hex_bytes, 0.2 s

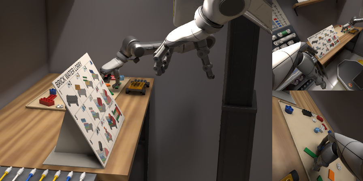R -119 550 1803, -5 99 13, -93 0 -36, 16, tips 16 28 123, 18 74 124, 7 47 80, -11 44 71. L 128 233 929, 15 94 30, 90 0 -44, 104, tips 9 10 133, 25 -112 135, 6 -113 135, -11 -113 131. Base. Camera 578, 1 30 95, 100 -2 0

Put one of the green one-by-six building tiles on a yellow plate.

81080B8AF800800800E708068238007FC7D9800800800800800800800800800800800800800000800800800800800800800800800800800800800800800
